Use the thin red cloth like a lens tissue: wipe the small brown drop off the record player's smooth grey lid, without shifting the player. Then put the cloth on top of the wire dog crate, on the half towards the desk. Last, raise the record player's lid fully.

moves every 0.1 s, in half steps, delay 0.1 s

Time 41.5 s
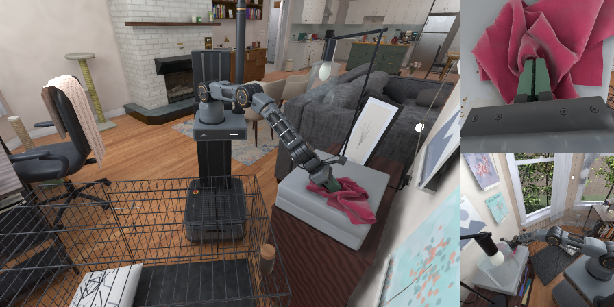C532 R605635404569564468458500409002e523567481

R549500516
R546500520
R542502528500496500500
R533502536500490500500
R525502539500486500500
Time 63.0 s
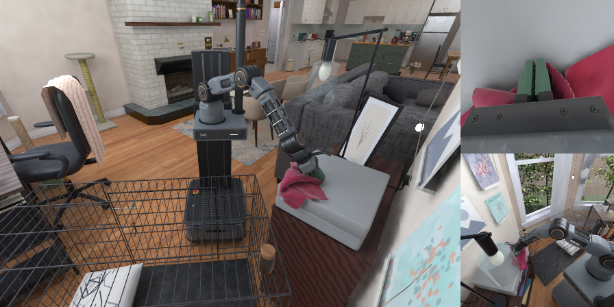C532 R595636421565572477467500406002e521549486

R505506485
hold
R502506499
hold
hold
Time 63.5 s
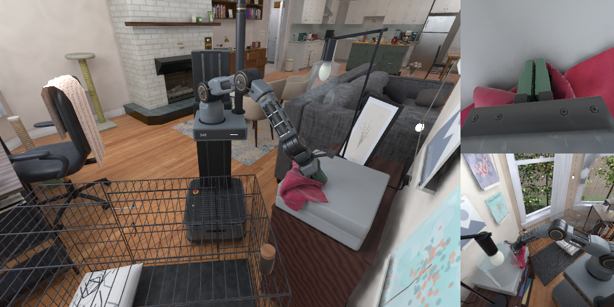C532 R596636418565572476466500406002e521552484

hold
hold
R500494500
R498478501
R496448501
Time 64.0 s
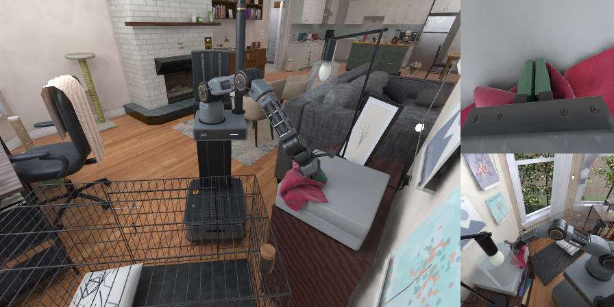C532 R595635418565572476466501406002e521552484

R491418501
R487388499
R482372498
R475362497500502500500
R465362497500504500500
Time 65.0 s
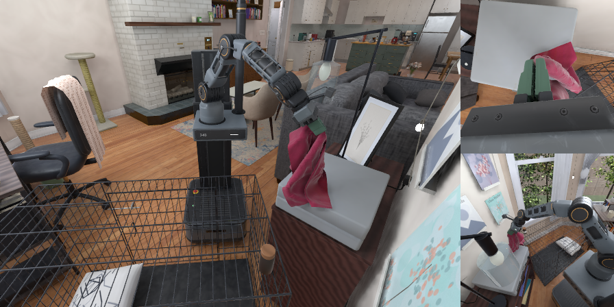C532 R577577416563572470457500410002e504520499

R384420487498524501500
R373438487498526501500
R364452486500528500500
R361468485500530500500
R359482485500532500500
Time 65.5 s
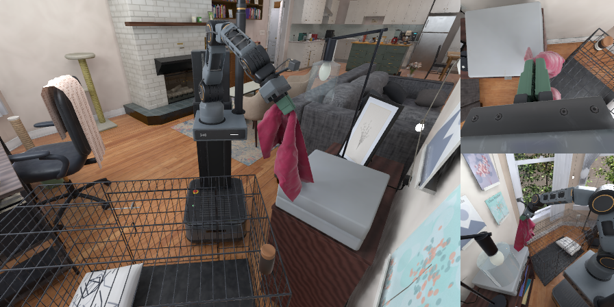C532 R545559413555571457438500421002e489509511

R354492485500532500500
R354500485500532500500
R354502485497532499500
R352504484497532499500
R352504484498532501500
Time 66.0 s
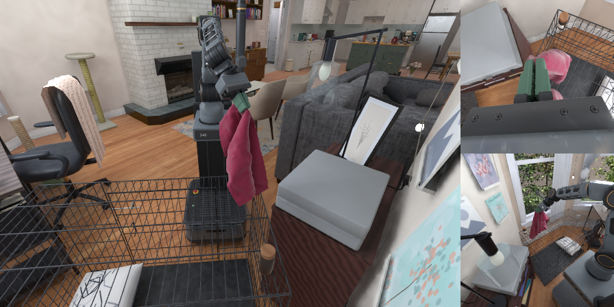C532 R508558410542570442419500441002e479504520

R352506484498532501500
R353506486497532499500
R350506486497532499500
R353506486497532502500
R352506484496532501500
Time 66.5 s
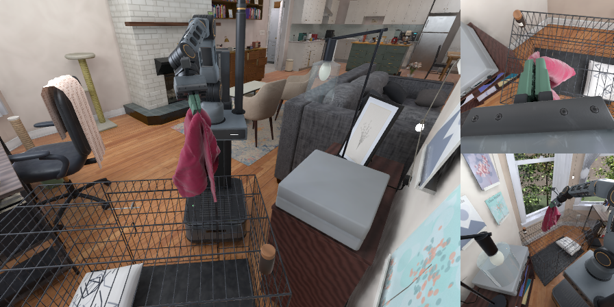C532 R470559407524569432406499466002e473504522

R354506488496530501500
R351508487496530501500
R351508487496530501500
R354508488494530502500
R354508488494530502500
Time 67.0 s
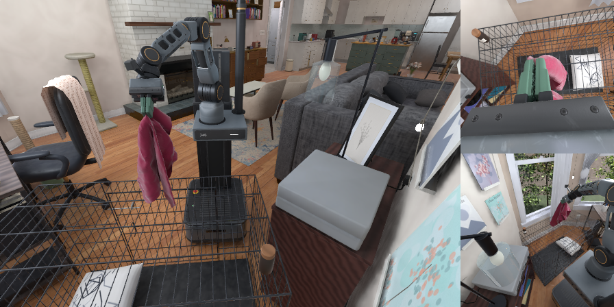C532 R433560404506566425400499491002e465506516

R351510487494530502500
R351510487493528500500
R351510487491528501500
R354510488492528503500
R353510491492528503500
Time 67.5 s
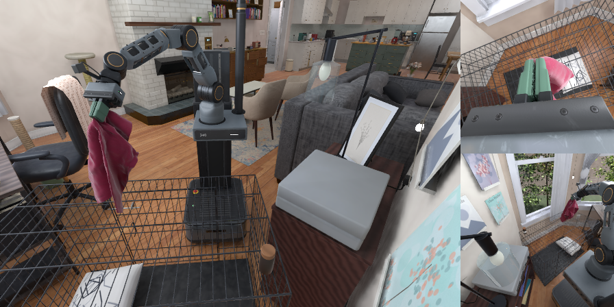C532 R395562401486562423401499516002e452513508

R355510489492528503500
R358510490492528503500
R370510491494526502500
R389508491494522502500
R410506494494518502500
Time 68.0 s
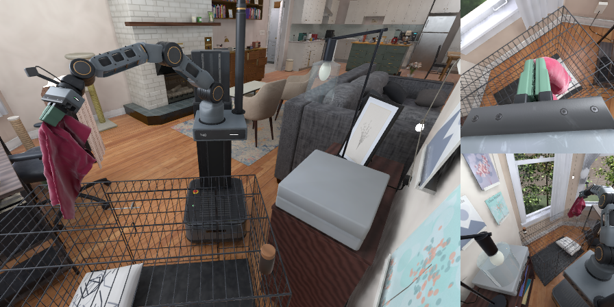C532 R359564399468557425408499539002e435528498

R429506494496514501500
R452504496497510499500
R472502497498506501500
R487500499
hold
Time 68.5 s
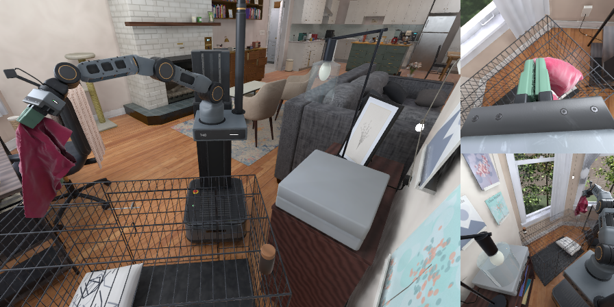C532 R345565398461555427412500547002e426542494

hold
hold
R500502500
R499510498498502501500
R499522498
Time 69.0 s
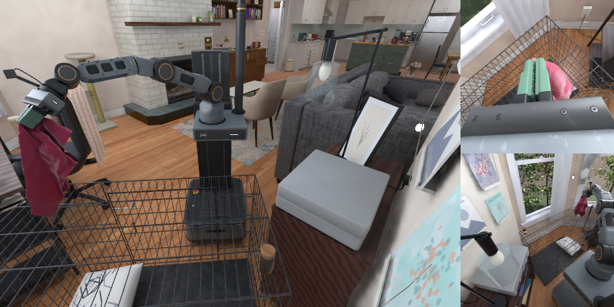C532 R345565398460555426412500547002e426543493

R499542498497502502500
R499560498494500502500
R500578500492500503500
R501590502492500505500
R501596502492500505500
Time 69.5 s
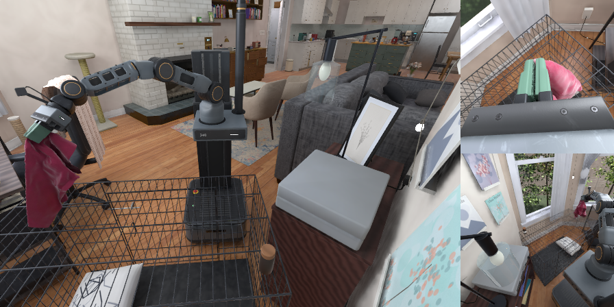C532 R345580398459551424412500548002e426543493

R500596500492500505500
R498598501491500504500
R501594502491500504500
R501594502492500505500
R501596502492502505500
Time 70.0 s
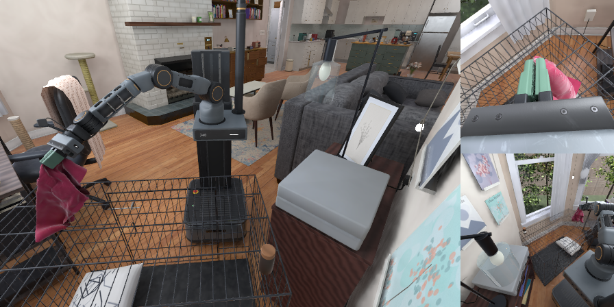C532 R345605398457543421412500548002e423549492

R498594501490502507500
R500592500490500507500
R499590503492500505500
R501584502
R501576502497500502500
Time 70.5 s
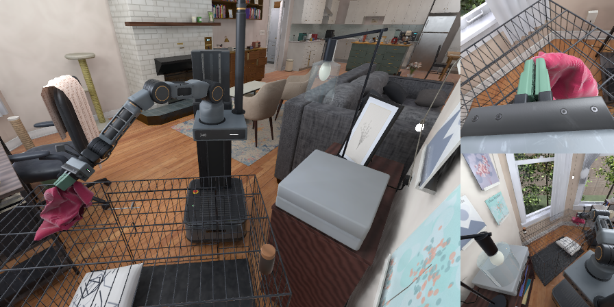C532 R345629399455536418412500548002e420565489

R500570500
R500564500
R500560500
R500556500
R501554502
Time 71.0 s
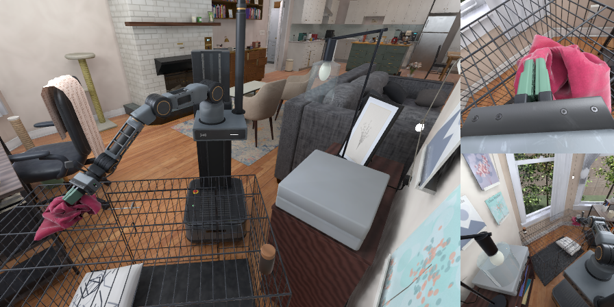C532 R345646399455534417412500548002e419581488

R501542502
R500528500
R500514500
hold
hold
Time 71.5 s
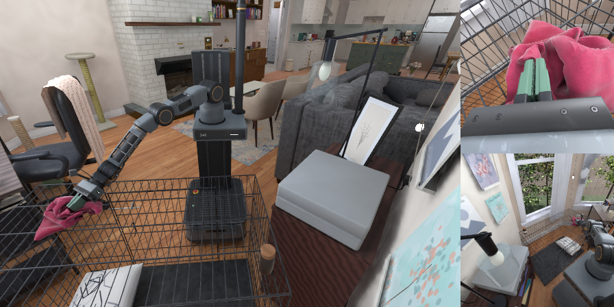C532 R345655399455534418412500548002e419592488

hold
hold
hold
hold
hold
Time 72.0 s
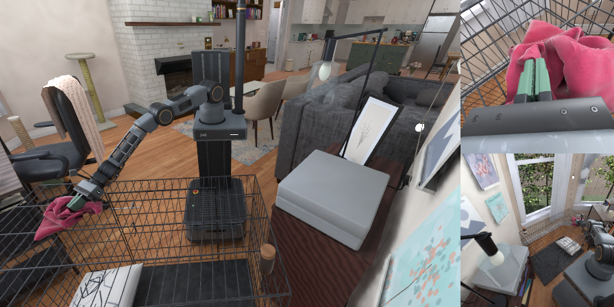C532 R345655399455534418412500548002e419592488

hold
hold
R500500500500500500540
hold
hold
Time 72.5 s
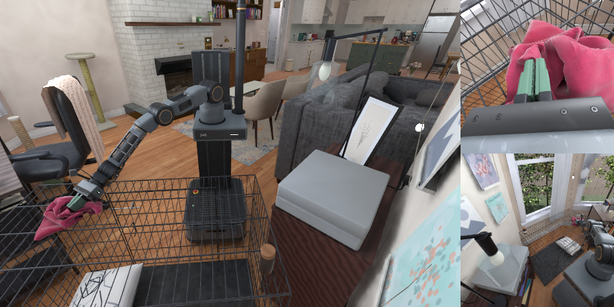C532 R345655399455534417412500548003e419592488

hold
hold
hold
hold
hold
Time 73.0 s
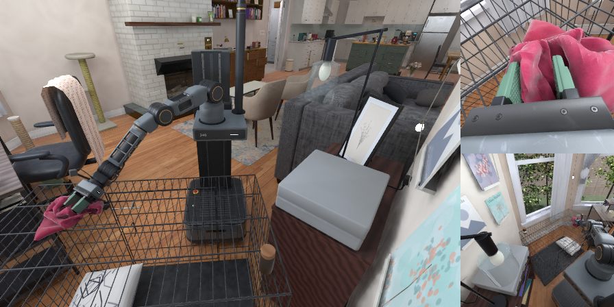C532 R345655399455534418412500548042e419592488

hold
hold
hold
hold
R500498500
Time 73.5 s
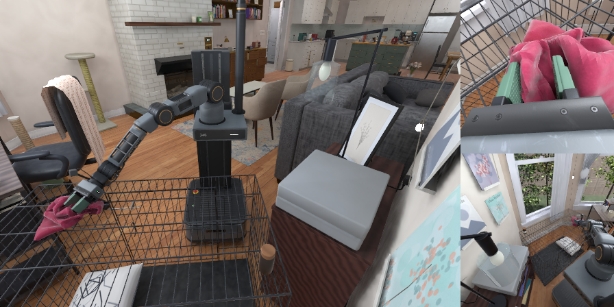C532 R345655399455534418412500548042e419592488

R501488502
R505476504
R508454509
R516438513
R530416521500498500500
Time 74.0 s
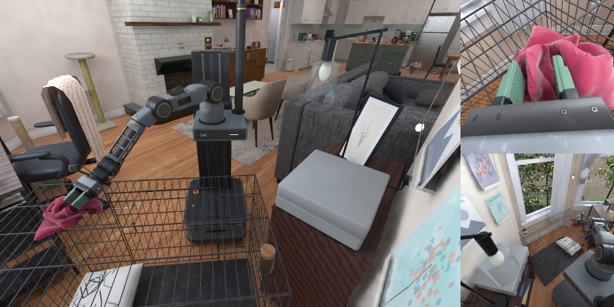C532 R347648400455534417412500548042e419584488

R554412527503492501500
R583428532506486501500
R607456536507480500500
R623484535510474501500
R627502534510472501500
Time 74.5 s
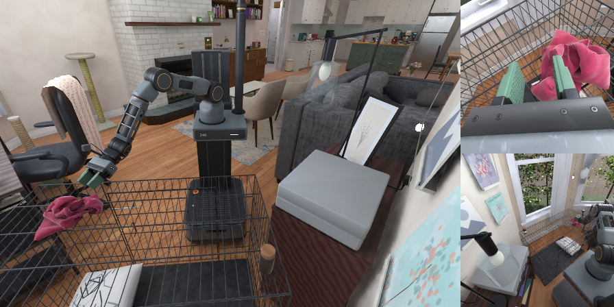C532 R366631408464537414408498538042e423552490

R631510532512472500500
R632512531512472500500
R631512532510472501500
R632514534510470501500
R632512534512470500500
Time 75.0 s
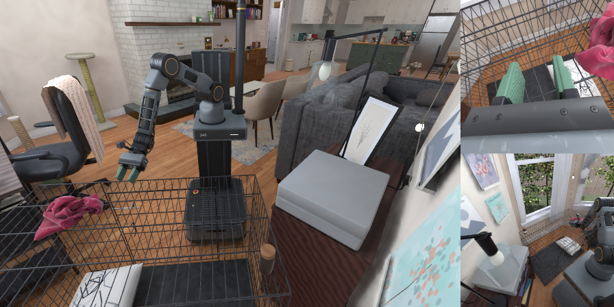C532 R399633417485545412401494515042e432538491

R632512534512472500500
R632512534511472502500
R633512535511472502500
R633512535512472500500
R633512535512472500500
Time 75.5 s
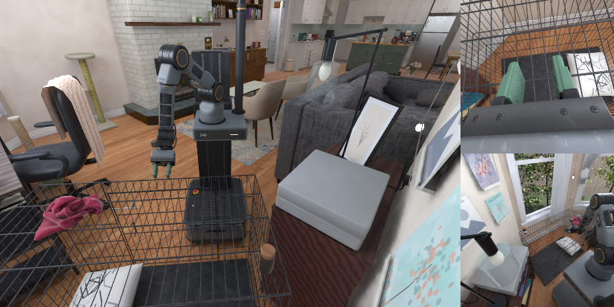C532 R433636426505554416401493490042e443530490

R630512535512472500500
R631512536512472500500
R631512536512472500500
R631512536510470501500
R634512537509470499500
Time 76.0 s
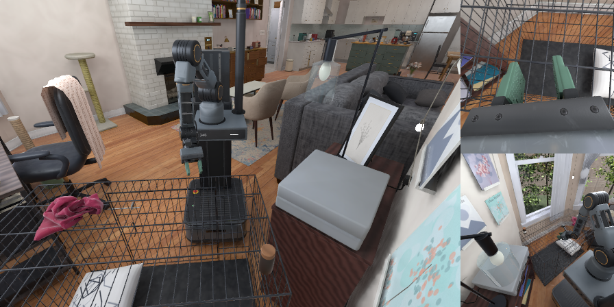C532 R466639436524562425406495466042e457525488

R634510537509470499500
R634510537506470498500
R632510538503468498500
R632510541503468498500
R630508539502468496500
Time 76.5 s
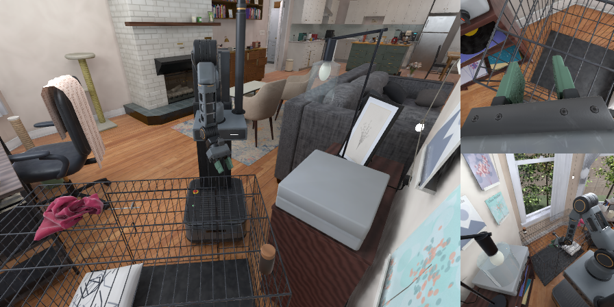C532 R500641446543565438419498442042e477525485

R633508540501468494500
R630508539500466493500
R630508539497464492500
R630508539496464493500
R632510538495464492500
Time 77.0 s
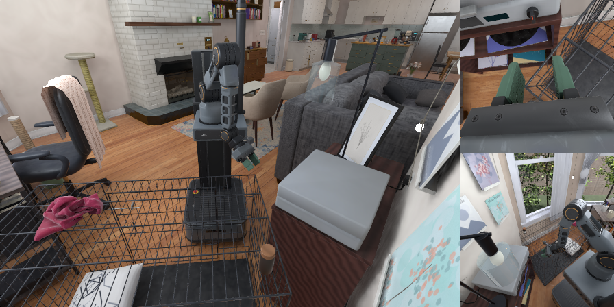C532 R533643456562563453439500421042e497528487

R628516536493466490500
R620532527495472492500
R607546518496478493500
R586552508497486495500
R560550501499492496500
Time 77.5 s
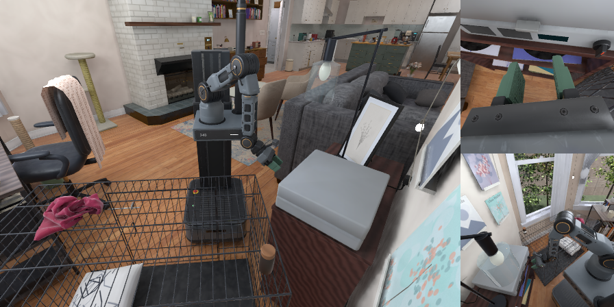C532 R561650463575557466459499409042e517538489

R536538496
R520524494
R509510496
hold
R500500500
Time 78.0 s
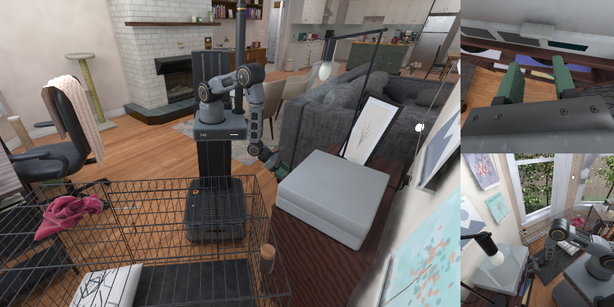C532 R571658462577556469462500407042e523547489

hold
R502502499500500500460
R505508497500500500460
R510514493500500500460
R517520489
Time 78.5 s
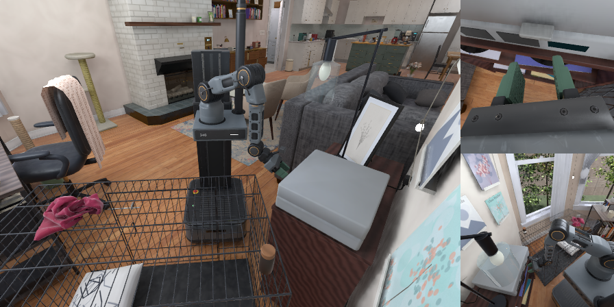C532 R572659462577556469462500407042e524548489

R520524487
R522522483500500500466
R522516483
R520506482
R518496484
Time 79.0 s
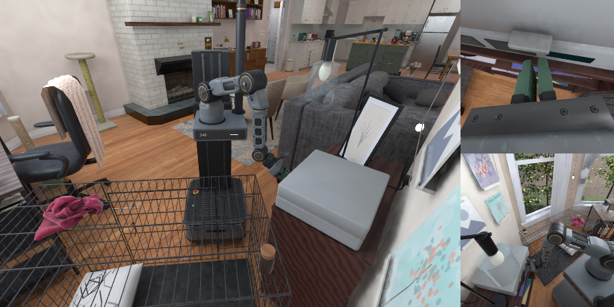C532 R577664458577556469462500407002e526554488

R511486491499500498500
R505476497
R502464499498498497500
R503452498496498493500
R507428493494500487500
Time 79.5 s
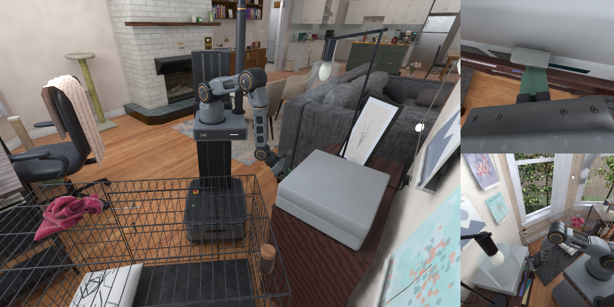C532 R579660456578555469463500407000e526552488

R509418492494500487500
R511418491494500487500
R514414489493500485500
R517416486495500484500
R518418484496500486500
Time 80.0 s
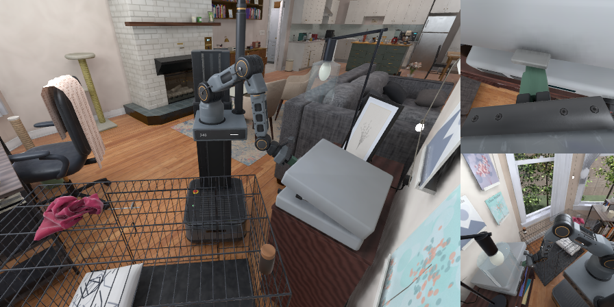C532 R582639454583544466463500407000e521540492

R520420482494500487500
R523420480494500487500
R526422478494500487500
R530424476494500487500
R531426475494500487500
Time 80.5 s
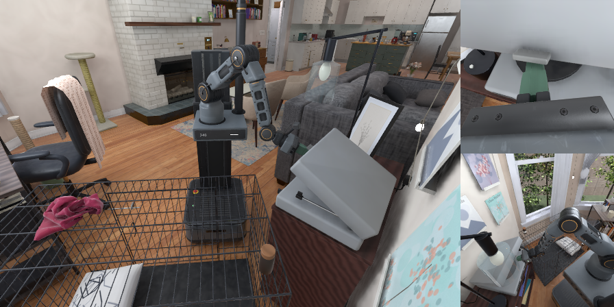C532 R588620449587533464462500407000e517530497

R533430474494498487500
R535430473494498487500
R535432470495500489500
R539434468495502489500
R539438465496502491500
